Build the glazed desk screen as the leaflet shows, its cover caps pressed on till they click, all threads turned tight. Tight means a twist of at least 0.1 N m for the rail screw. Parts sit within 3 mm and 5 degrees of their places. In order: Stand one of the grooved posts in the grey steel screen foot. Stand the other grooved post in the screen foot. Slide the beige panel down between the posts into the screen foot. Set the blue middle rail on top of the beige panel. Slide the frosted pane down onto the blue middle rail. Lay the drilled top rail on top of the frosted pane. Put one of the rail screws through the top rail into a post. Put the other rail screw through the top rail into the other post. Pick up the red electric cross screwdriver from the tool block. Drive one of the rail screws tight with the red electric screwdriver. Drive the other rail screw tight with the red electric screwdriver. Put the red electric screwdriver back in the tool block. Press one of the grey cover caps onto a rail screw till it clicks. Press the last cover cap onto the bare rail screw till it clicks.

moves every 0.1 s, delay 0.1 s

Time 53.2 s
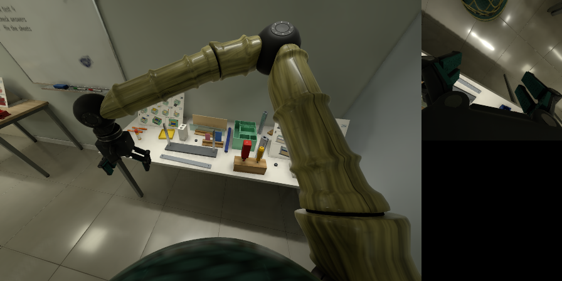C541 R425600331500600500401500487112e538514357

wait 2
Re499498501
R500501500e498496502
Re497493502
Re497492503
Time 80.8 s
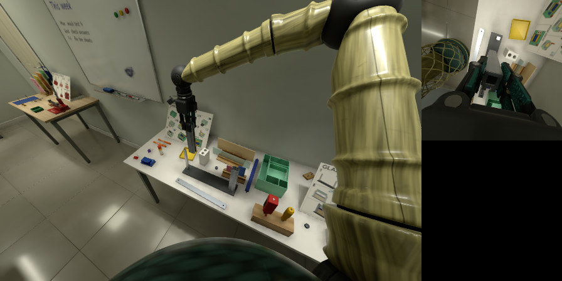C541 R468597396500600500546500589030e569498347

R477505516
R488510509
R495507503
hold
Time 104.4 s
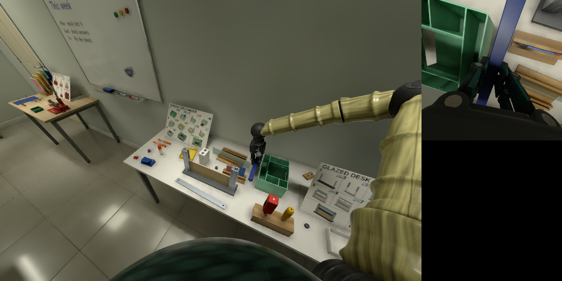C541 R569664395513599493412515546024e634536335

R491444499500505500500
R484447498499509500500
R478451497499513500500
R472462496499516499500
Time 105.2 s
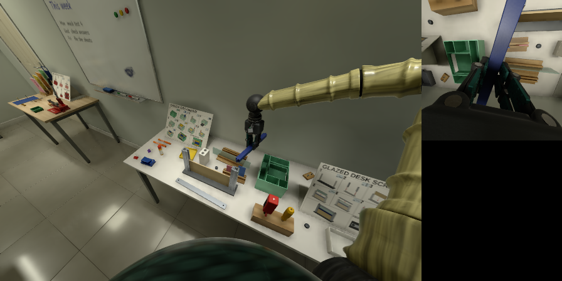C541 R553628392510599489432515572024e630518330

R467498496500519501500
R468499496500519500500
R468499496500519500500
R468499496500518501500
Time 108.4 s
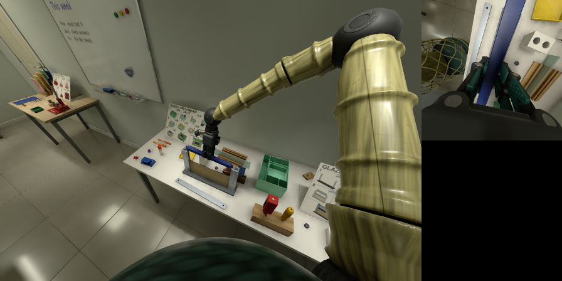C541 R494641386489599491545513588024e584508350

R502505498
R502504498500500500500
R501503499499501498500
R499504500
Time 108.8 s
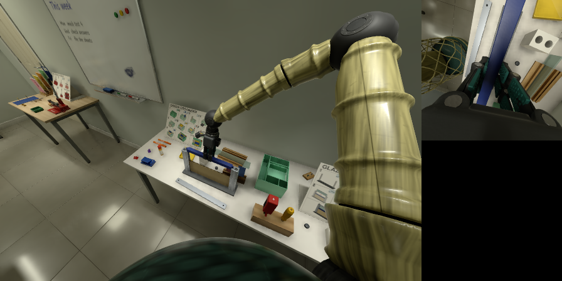C541 R495643385489599491545513589024e584510351

R498505500499500497500
R498506500498500498500
R498504500
hold
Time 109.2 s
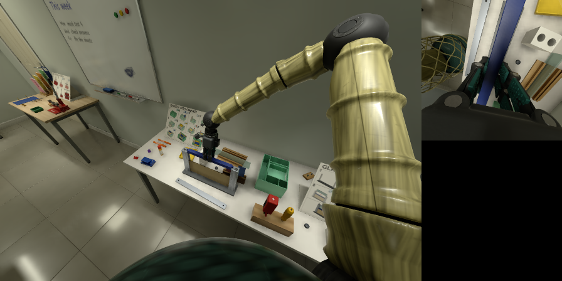C541 R495645386493599489546513588024e581511353

hold
R499499499500500499500
hold
hold
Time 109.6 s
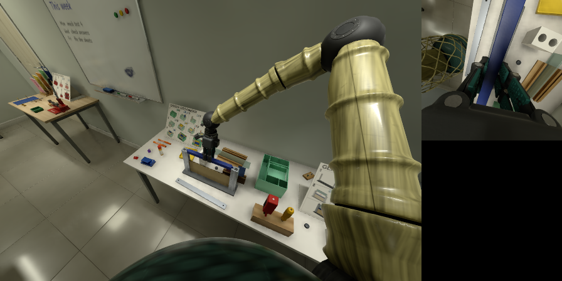C541 R494646386493599489546513588024e580511353

R500509499
R500520499
R499531499e490514510
R499537500e488519512
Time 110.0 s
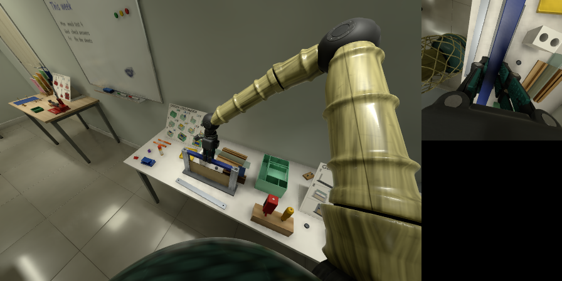C541 R494649386494599489546513588024e579513355

R499533499
R500524499
R500518499
R499514499
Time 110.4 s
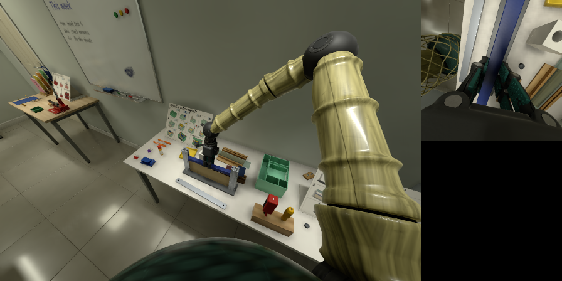C541 R494661386493599489546513588024e574519358

R499508499
hold
R500503499499500500500
hold
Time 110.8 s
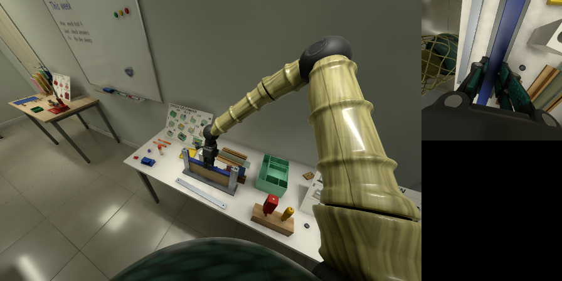C541 R494664386493599489546513588024e574520359

R500503499499500500515
hold
hold
hold
hold
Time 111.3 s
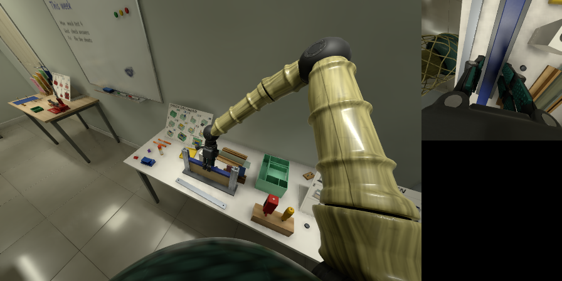C541 R494665386493599489546513588039e574521359

hold
R500500500
hold
hold
R499490499
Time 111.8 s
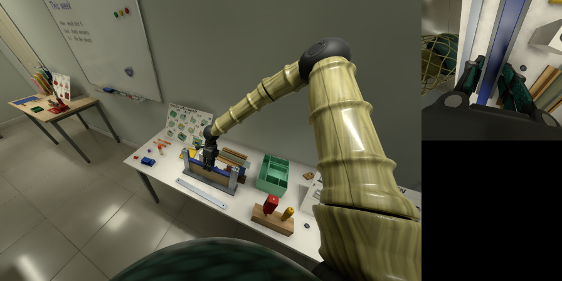C541 R494665386493599488546513588039e574521360

R500480501
R506472506
R514472513501501499511
R524480524502501498500e516490491
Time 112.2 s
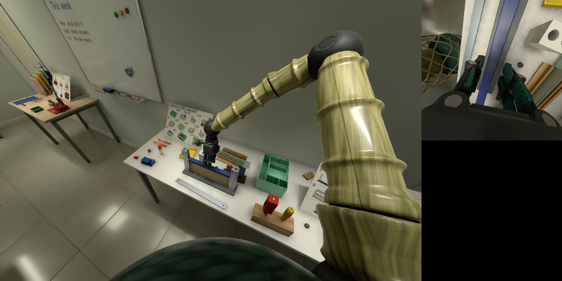C541 R496656388493599489546513588039e578518357

R531491532503501498500e517496494
R534501535503502498500e517504497
R535507535503502498500e515508499
R535510535503502498500
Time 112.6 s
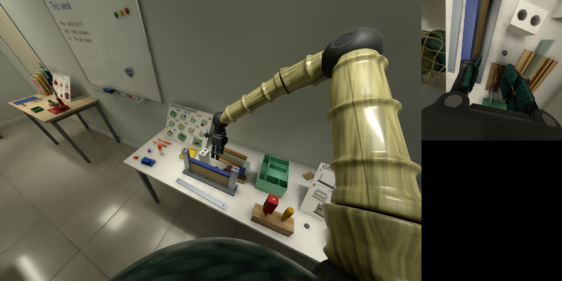C541 R510653401495600493548508587050e585516354

R534511535504502498500
R535515534504502498500
R533517532504502498500
R529520529503502498500
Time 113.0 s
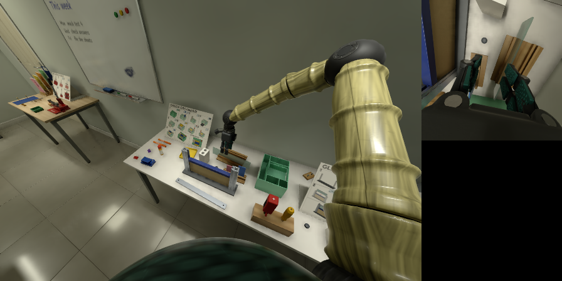C541 R525659416498600497551503586050e591522355

R522522524503501498500
R514521515502501499500
R507516507e496508505
R502509502e494502503
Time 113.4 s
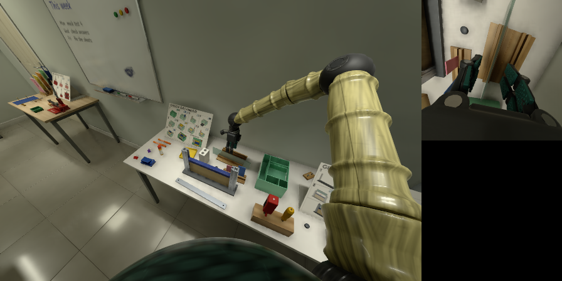C541 R533668424499600500553500585050e593530357

Re495500502
hold
hold
hold
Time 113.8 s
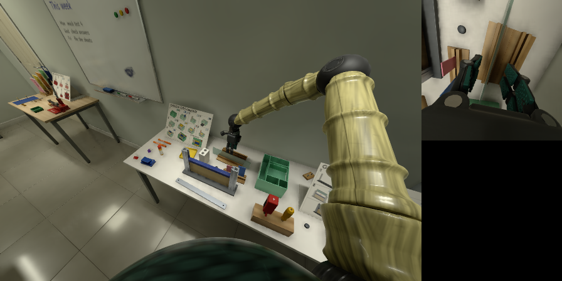C541 R534669425499600501553500585050e592530358

hold
hold
R499508500500500500474
R499518500
R500525500
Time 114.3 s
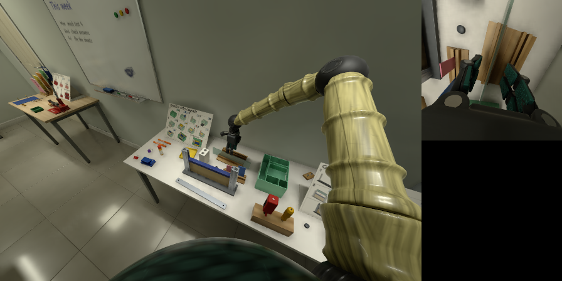C541 R534671425499600501553500585044e592531359

R500526500
R500524499
R499520500
R499516500
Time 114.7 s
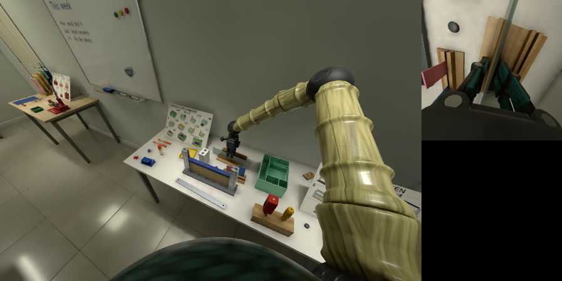C541 R534682425500600500553500585024e590538362

R499512500
R500506499
hold
hold
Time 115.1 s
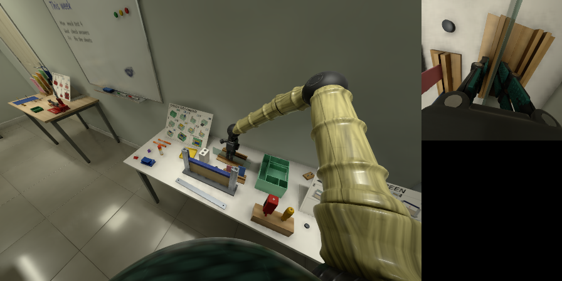C541 R533687425499600501553500585024e588542363

hold
hold
R500500500500500499476
hold
hold
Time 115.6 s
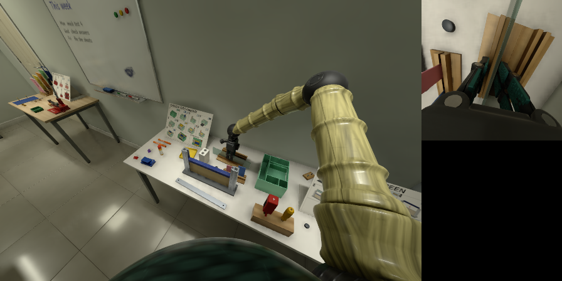C541 R534687425500600501553499585018e588542363

hold
hold
hold
R500493500
R500486500
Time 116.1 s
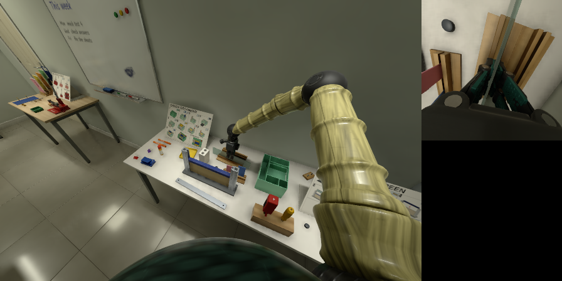C541 R534687425500600501553499585006e588542363

R499478500
R499473499
R497461497e507473489
R494451494e506467486
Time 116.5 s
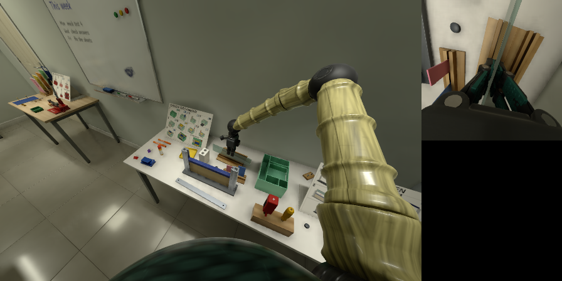C541 R533677425500600501553499585006e590536361

R488447488500499500500e505464484
R483450483e502465484
R479454479500499500500e498466485
R475457476499499500500e496468485
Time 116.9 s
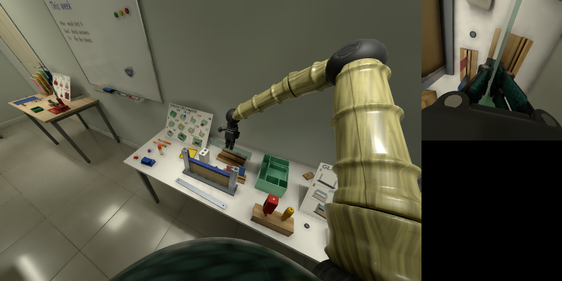C541 R528655419500600502552499585006e592522355

R472460472499498500500
R470463470
R468467468499499500500
R466469467499498500500
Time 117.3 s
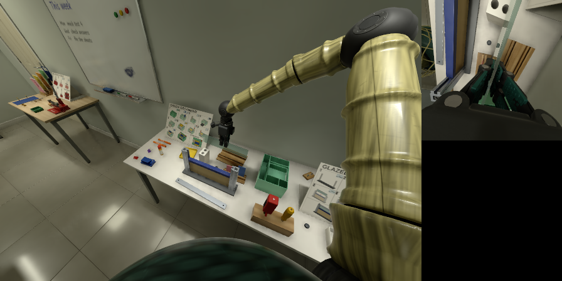C541 R516639407500600501550499587006e589508348

R465472467e482475489
R465475466500498500500
R466483466500498500500
R470493469499498500500
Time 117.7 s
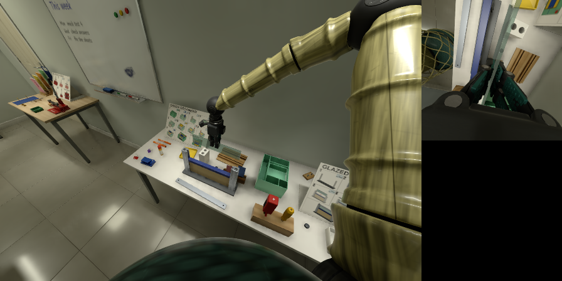C541 R501628393500600502547499588006e582497343

R480505480
R490513491
R497511497
R499504499
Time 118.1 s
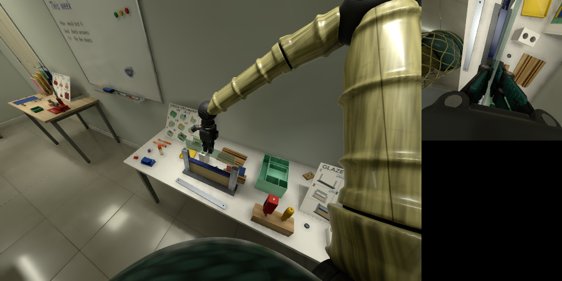C541 R494630386500600501546499589006e576495343

hold
hold
hold
hold
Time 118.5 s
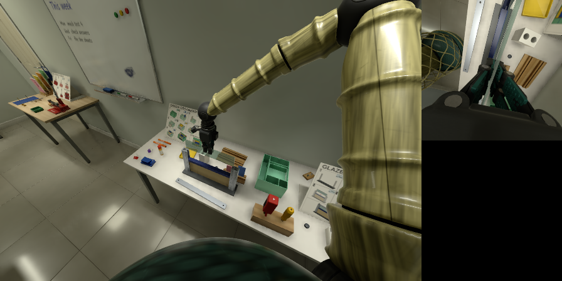C541 R494631385500600500546500589006e575495344

hold
hold
R500500499499500498500
R500502499497499496500
R500505500
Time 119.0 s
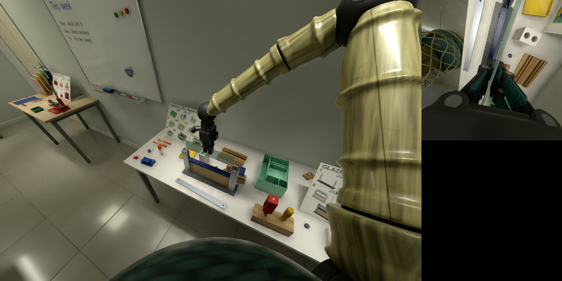C541 R494631385502600499546500589006e574496344

R501508501499500498500
R499508500
R497506500
R496504501
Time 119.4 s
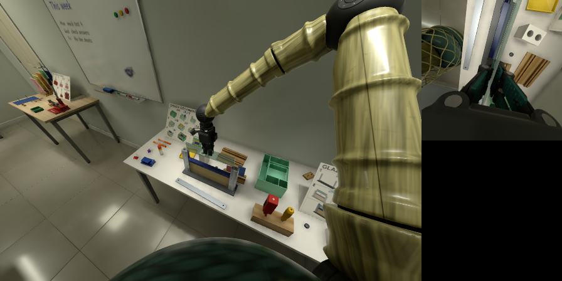C541 R494634385504600497546500589006e572498346

R498503501501500501500
R500503500501500502500
R501504499501500503500
R501505498501500503500e502500499
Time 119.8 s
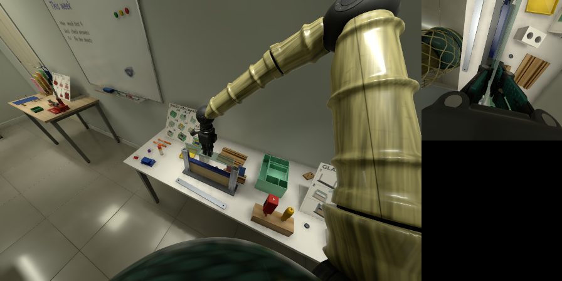C541 R494636386503600498546500589006e571498347

R502506498501500502500
R501503499501500501500
hold
hold
